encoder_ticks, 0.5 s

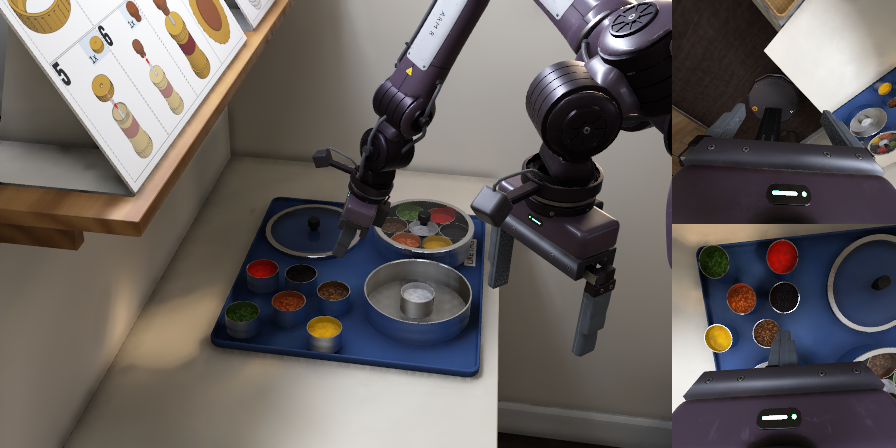R joints 2 118 -69 108 -7 -4 -42, 256 -621 104, 26 -22 -94, -65 -76 0, 0. L joints 156 -3 -123 105 -32 54 -152, 368 -71 397, 0 0 -100, 0 -100 0, 110. Torso joints 758. Base. Camera 880 387 908, -44 -72 -54, -86 52 1
2066,3386,1267,3273,1965,2006,1566,0,3821,2012,650,3247,1680,2661,319,110,758,0,0,2048

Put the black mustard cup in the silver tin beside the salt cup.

2047,3279,1362,3115,1884,2056,1531,40,3822,2013,650,3249,1680,2660,319,110,758,0,0,2048
